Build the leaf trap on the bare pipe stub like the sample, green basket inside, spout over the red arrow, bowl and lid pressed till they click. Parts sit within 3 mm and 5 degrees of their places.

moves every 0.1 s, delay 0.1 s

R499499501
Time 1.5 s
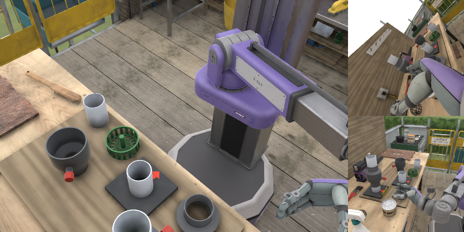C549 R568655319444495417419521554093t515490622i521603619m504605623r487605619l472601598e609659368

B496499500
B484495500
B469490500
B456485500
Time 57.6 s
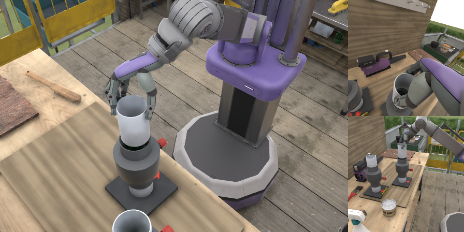C549 R477631368494590456402502517058t516508624i521580623m503582623r487578619l473576607e517601408

R497509501
R499510501
R500512502
R500515502
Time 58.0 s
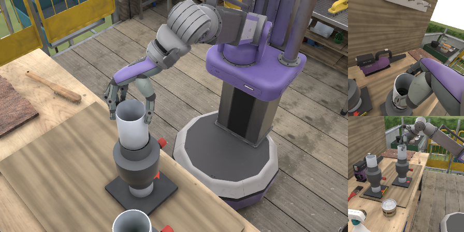C549 R477635368494590457402502517058t515508623i521580623m504583623r487579619l473576607e516604408

R499520501
R499522501
R499520501
R499518501
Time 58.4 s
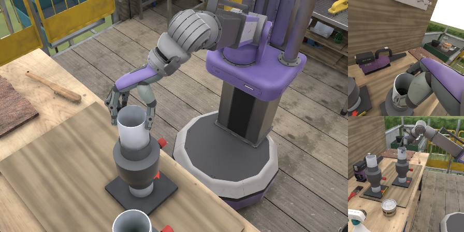C549 R477640369494590457402502517058t516508624i521580623m504583623r488578619l473576607e517608409

R499516500
R499514501
R499512500t502540488i499479497m501484497r500495500
R499512500
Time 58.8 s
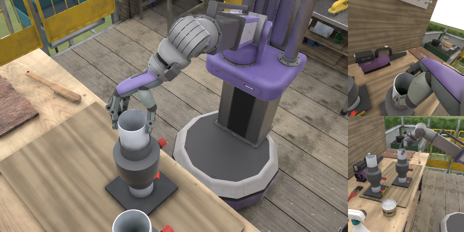C549 R477643369493590456401501517058t518508624i521580623m504582623r488578619l473576607e517612409

hold
hold
hold
R499508498t498521497i499489500m500492499r500498500
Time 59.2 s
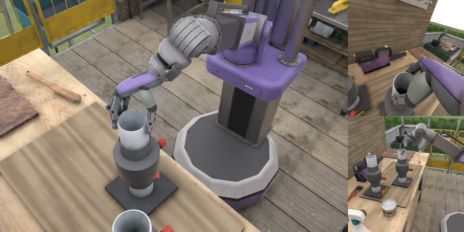C549 R477643369493590457401501517058t521508623i522581623m505582623r487577619l473576607e517612409

R499505498t499500500i500499500m500501500r500501500
R498503498t499499500i500501500l500501500
R498501499r500501500
R499498500t499500500i500501500m500501500r500501500l500502500
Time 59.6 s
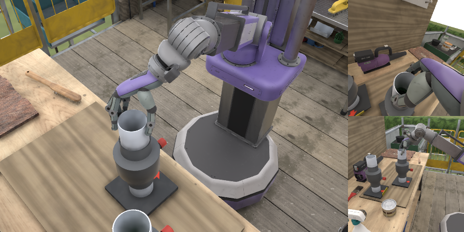C549 R477644368494590457402501517062t522506624i522582623m505584623r487579619l473577607e517612409

R500495501t500500499r500502500l500502500
R500489501t500496499i500505500m500505500r500506500l500505499
R500482503t497495499i500508500m500508500r500513500l500509498
R501474511t495494499i499509499m500510500r500513500l500511497
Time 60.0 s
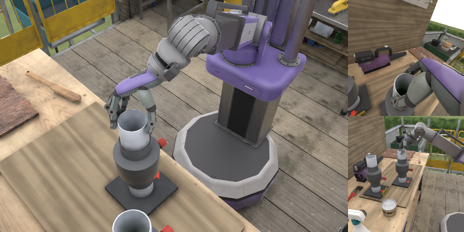C549 R477642368494590457402502517068t521504623i522585623m505587623r487583619l473580607e517611408

R503470521t495495499i499509498m500510500r500511500l500513495
R505471534t497494500i499509498m500511500r500508500l500509497
R507476544t498492500i500510497m500510500r500510500l499510495
R508481549t499493500i500508498r500509500l499508496
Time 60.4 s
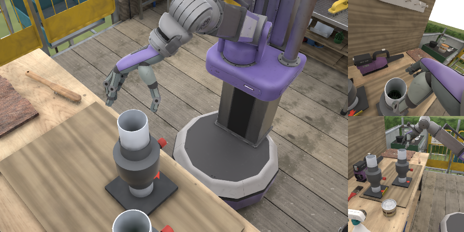C549 R478631377494590457402502517088t516496622i521597621m504600623r487597620l472594602e517602414

R507486548
R506491542t500498500
R505495535
R503497526
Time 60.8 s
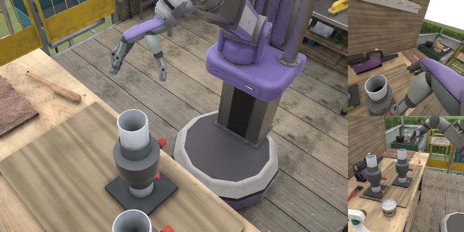C549 R480626395494590457402502517093t515490622i521603619m504605623r487605620l471601599e520598431

R502499518
R501499509
hold
hold
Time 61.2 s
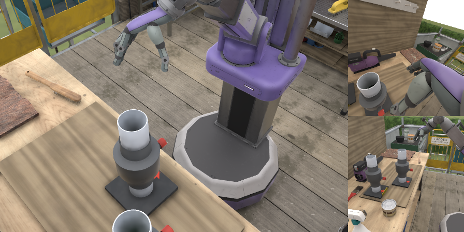C549 R481626400494590457402502517093t515490622i521604619m504605623r487605620l471601599e521598437

hold
hold
hold
R500500501
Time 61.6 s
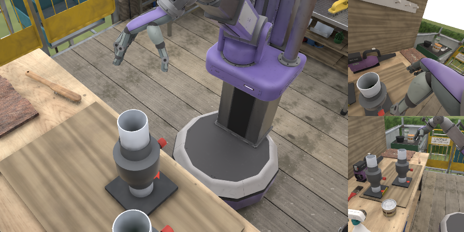C549 R481626400494590457402502517093t515490622i521604619m504605623r487605620l471601599e521598437

hold
hold
hold
hold
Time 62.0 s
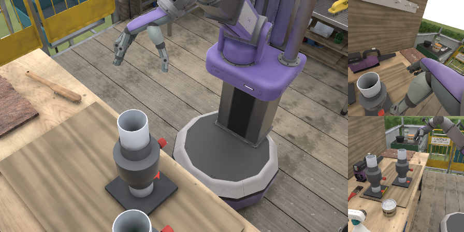C549 R481626400494590457402502517093t515490622i521604619m504605623r487605620l471601599e521598437

done
